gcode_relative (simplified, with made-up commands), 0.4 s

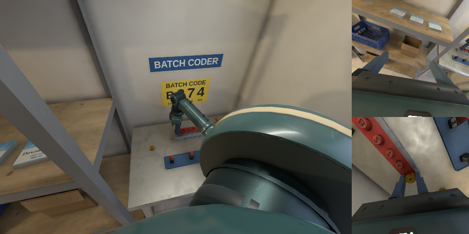R 427 -472 74, 0 0 -100, -50 86 0, 27. L 282 373 352, 76 -41 -49, -47 -88 2, 110. Base. Head -49 39. Camera 85 -64 595, 51 -59 -63, -75 -66 0

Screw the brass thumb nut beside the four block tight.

T1 G91 G1 X0.3 Y0.3 Z0.0 A0.1 B0.3 C-0.5 S36.5
